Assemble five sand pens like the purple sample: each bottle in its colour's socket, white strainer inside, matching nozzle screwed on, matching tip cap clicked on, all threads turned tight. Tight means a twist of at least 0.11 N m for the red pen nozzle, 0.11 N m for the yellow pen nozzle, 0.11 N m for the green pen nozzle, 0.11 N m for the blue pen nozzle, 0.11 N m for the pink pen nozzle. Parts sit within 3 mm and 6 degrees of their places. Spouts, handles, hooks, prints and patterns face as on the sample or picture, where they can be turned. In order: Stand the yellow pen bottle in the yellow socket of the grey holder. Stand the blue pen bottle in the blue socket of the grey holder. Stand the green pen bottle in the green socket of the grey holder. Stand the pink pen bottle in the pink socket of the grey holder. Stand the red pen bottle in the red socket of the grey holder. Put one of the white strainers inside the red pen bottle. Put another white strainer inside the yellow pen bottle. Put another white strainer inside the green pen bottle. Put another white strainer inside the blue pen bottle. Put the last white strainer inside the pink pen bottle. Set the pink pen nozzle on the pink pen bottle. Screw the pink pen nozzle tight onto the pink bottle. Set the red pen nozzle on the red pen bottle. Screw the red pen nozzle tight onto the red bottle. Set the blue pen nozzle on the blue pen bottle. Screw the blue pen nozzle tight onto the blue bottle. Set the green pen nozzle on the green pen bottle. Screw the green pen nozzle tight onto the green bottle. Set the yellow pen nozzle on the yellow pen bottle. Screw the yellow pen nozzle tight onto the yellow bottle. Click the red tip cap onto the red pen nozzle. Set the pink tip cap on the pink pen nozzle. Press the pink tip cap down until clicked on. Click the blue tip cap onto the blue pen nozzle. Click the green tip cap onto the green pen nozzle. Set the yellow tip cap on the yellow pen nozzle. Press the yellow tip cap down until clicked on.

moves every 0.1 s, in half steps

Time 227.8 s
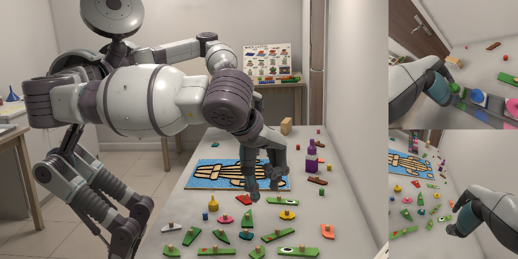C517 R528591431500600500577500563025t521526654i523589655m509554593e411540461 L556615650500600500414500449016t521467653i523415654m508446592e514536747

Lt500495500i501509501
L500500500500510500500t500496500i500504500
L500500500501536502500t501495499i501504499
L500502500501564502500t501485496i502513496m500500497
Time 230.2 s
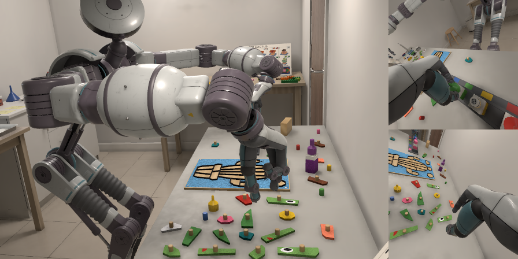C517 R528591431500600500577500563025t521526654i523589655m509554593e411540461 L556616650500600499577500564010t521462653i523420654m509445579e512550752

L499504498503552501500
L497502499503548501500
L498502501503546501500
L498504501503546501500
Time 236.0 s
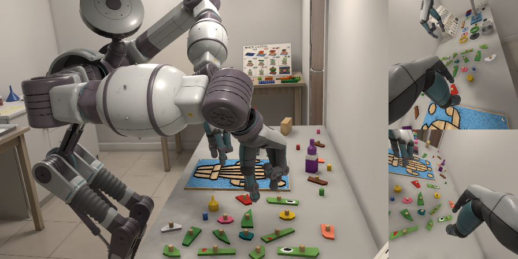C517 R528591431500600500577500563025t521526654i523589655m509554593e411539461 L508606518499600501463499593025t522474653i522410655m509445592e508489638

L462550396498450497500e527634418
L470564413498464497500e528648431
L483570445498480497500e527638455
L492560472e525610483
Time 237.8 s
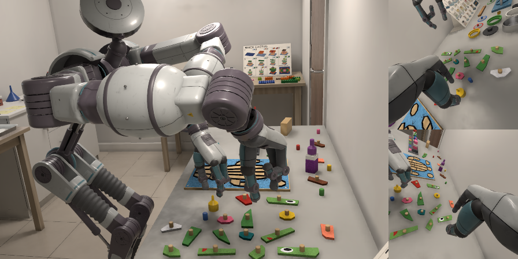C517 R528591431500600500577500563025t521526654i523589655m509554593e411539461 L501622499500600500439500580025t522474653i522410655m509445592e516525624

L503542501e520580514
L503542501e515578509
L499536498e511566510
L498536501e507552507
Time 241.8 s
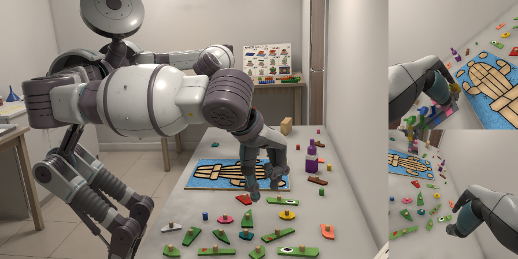C517 R528591431500600500577500563025t521526654i523589655m509554593e411540461 L533601593500600499406500533010t521463653i523421654m509445579e530549713

L542490622503476501500t505472490m500499499e466490605
L544486621503478501500e460490602
L543488619503478501500e456492607
L544488621500478500500e448492602
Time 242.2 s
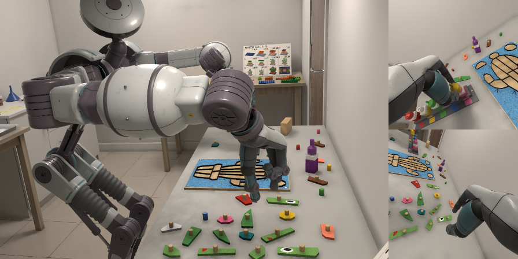C517 R528591431500600500577500563025t521526654i523589655m509554593e411540461 L542599617500600500402500518010t522463652i523421654m509444578e521548735

L541490620500476500500e445494595
L544488621503476501500e443492594
L541490620503478501500e440496589
L543492619502478499500e436496586
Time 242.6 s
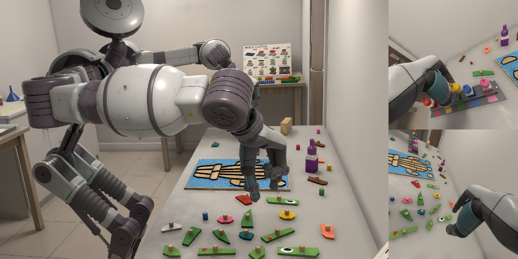C517 R528591431500600500577500563025t521526654i523589655m509554593e411540461 L550597641500600500400500502010t522463652i523421654m509444578e509547755

L543500619500480500500e433502579
L542510618500484500500e430502573
L536532605503488501500
L528550584502492499500
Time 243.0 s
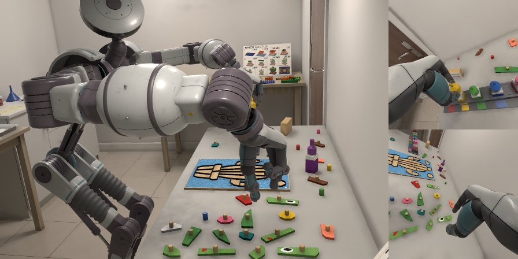C517 R528591432500600500577500563025t521526654i523589655m509554593e411540461 L558600664499600501400499492010t522463652i523421654m509444578e496547770

L517560551
L509550523
L502530503t503473491
hold
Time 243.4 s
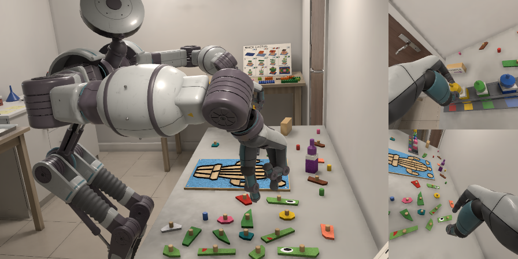C517 R528591431500600500577500563025t521526654i523589655m509554593e411540461 L559609668500600501400500491010t522463652i523421654m509444578e491552774

hold
hold
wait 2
L503504501
L503508501503500498500
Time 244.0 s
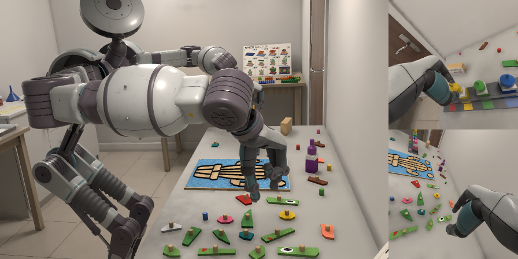C517 R528591431500600500577500563025t521526654i523589655m509554593e411540461 L559609668500600501400500491010t522463652i523421654m509444578e491552774

L503512501
L503512501501500497500
L503512501
L500510500
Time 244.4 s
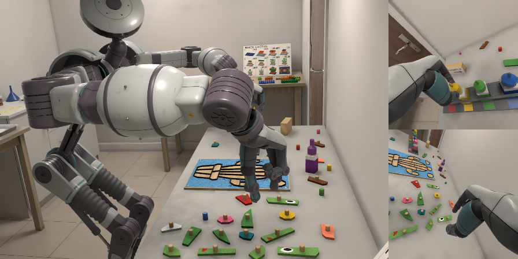C517 R528591431500600500577500563025t521526654i523589655m509554593e411540461 L560611669501600502400502491010t522463652i523421654m509444578e491553774

L500510500
L500510500
L500510500
L500508500
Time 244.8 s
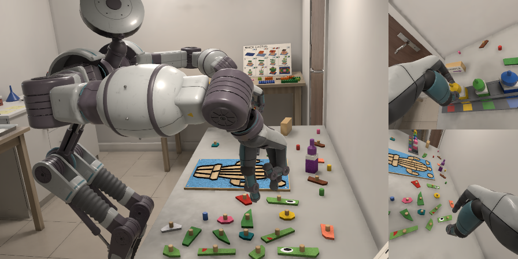C517 R528591431500600500577500563025t521526654i523589655m509554593e411540461 L560613669501600502400502491010t522463652i523421654m509444578e491553774

L500508500
hold
L500500500
hold
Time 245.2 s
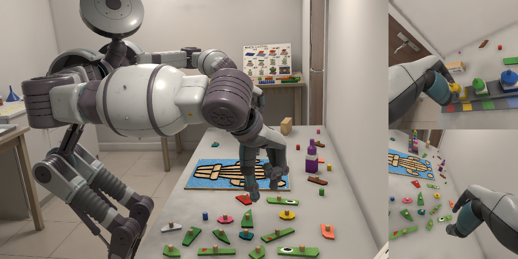C517 R528591431500600500577500563025t521526654i523589655m509554593e411540461 L560614669502600502400502491010t522463652i523421654m509444578e491554774

hold
hold
hold
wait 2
L500502500500518500500
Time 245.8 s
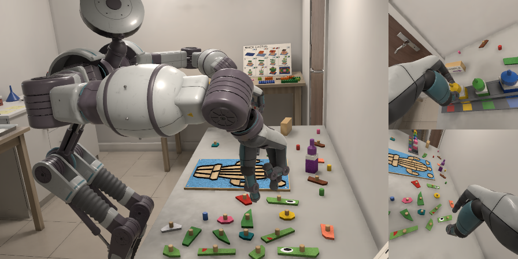C517 R528591431500600500577500563025t521526654i523589655m509554593e411540461 L560614669501600502400502491010t522463652i523421654m509444578e491554774

L502502499500550500500
L501504502500572500500
L502502503500582500500
L503502501500582500500
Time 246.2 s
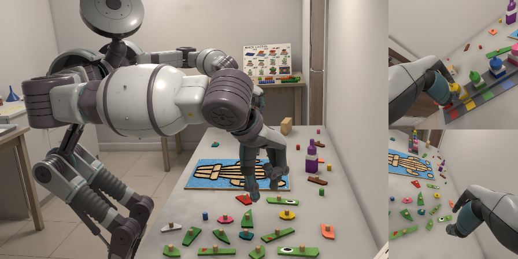C517 R528591431500600500577500563025t521526654i523589655m509554593e411540461 L560614669502600502405501532010t522463652i523421654m509444578e483553780

L504502500498582501500
L504502500498582501500
L504504500498584501500
L503502498498582501500
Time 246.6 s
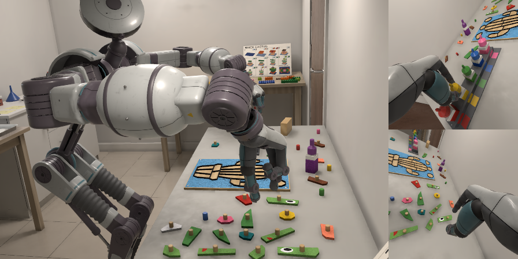C517 R528591431500600500577500563025t521526654i523589655m509554593e411540461 L561614668503600501432501573010t522463652i523421654m509444578e480553783

L503502498498582501500
L503504498499582503500
L502504496499584503500
L502502496499584503500
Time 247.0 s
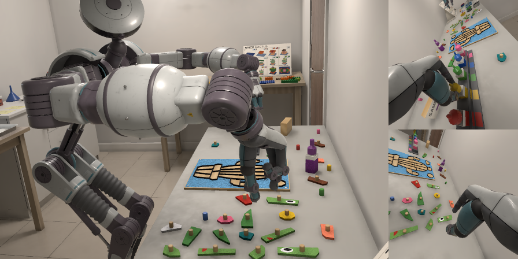C517 R528591431500600500577500563025t521526654i523589655m509554593e411540461 L561614668503600499489501599010t522463652i523421654m509444578e486555778

L501502497501584502500
L501504497501582502500
L500502496501582502500
L500502496501582502500
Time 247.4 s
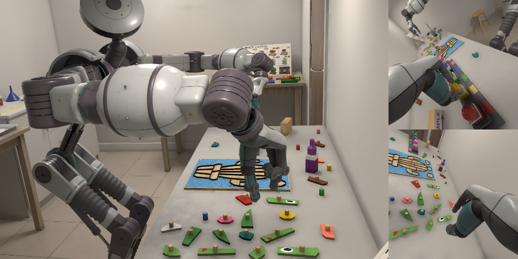C517 R528591431500600500577500563025t521526654i523589655m509554593e411540461 L561614667502600497544502590010t522463652i523421654m509444578e497560768

L500504496503584501500
L498502497503584501500
L498502497504584502500
L499504498506582501500
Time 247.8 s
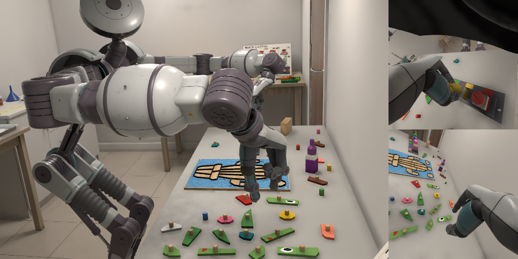C517 R528591431500600500577500563025t521526654i523589655m509554593e411540461 L560614667500600496585502552010t522463652i523421654m509444578e508562755

L499504498504582500500
L497502499503582501500
L497502499503584501500
L499502498504584500500
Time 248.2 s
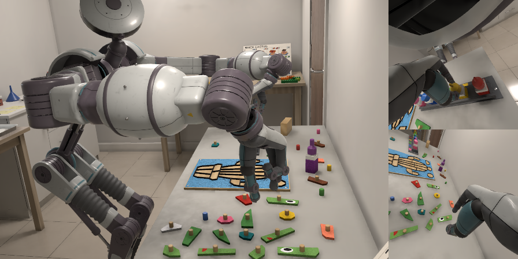C517 R528591431500600500577500563025t521526654i523589655m509554593e411540461 L560614666498600497600502498010t522463652i523421654m509444578e515563744

L499502498503582498500
L498502501503582498500
L497502502503582501500
L497500502503578501500
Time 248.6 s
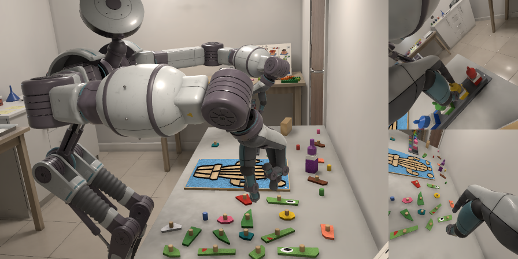C517 R528591431500600500577500563025t521526654i523589655m509554593e411540461 L559614666498600499583501445010t522463652i523421654m509444578e520546738

L498500501502552499500
hold
hold
hold
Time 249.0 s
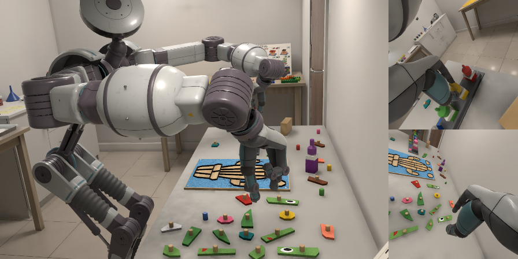C517 R528591431500600500577500563025t521526654i523589655m509554593e411540461 L559614667498600500569501427010t522463652i523421654m509444578e521541736

hold
L500500500500502500500t501486496i502514496e501476494
L500500500500504500500t499500500i500501500e502470492
Lt500501500i500499500e500476496
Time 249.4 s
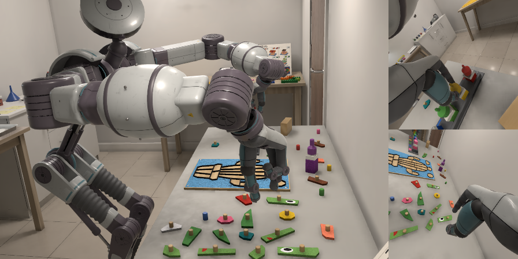C517 R528591431500600500577500563025t521526654i523589655m509554593e411540461 L559614667498600500568502427011t522464653i523420654m509444578e521537735

hold
Lt501500500i500500499
L500504500500494500500t500501500i500500499
L503500501501456497500t500503500i499497500
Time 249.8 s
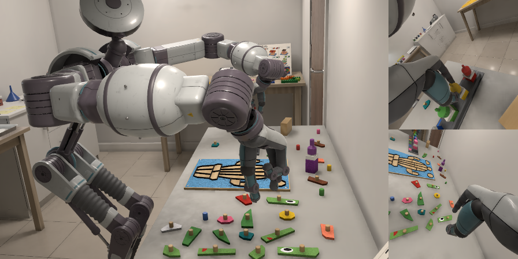C517 R528591431500600500577500563025t521526654i523589655m509554593e411539461 L559614667498600500568501427014t522465653i523418654m509444578e521536735

L503500501501414497500t500504499i499497500e490516522
L505500504501390497500t500502499e485512533
L505500504499388498500t500502500i500499500m500501505
L504498502497390499500m500502509e469508557
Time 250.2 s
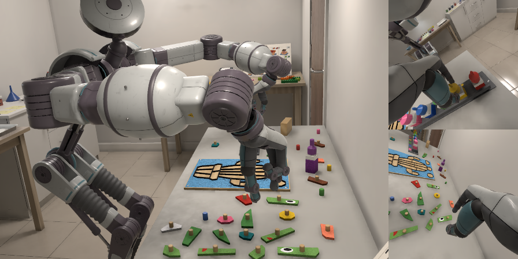C517 R528591431500600500577500563025t521526654i523589655m509554593e411540461 L560614667500600501599500484018t522469652i523415654m509444579e518539741

L504498502498388501500i500499501m500501510
L504496502497388499500t500501501m499500509e451508577
L502500503497388499500m500500503
L501498502497388499500m500500503e432500589
